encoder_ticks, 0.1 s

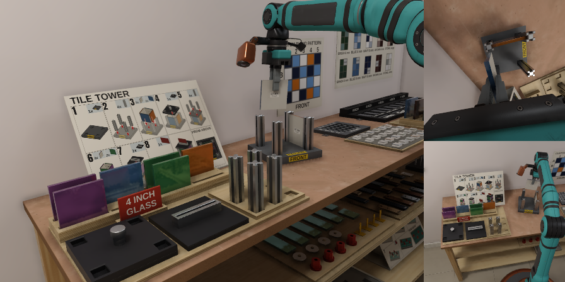R joints 1 10 76 4 93 -84, 757 1 225, 1 7 -100, -99 12 0, 8. Base. Camera -189 708 371, 87 -42 -27, -45 -89 -5
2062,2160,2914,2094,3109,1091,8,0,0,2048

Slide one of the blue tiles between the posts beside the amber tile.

2063,2159,2916,2094,3107,1090,0,0,0,2048
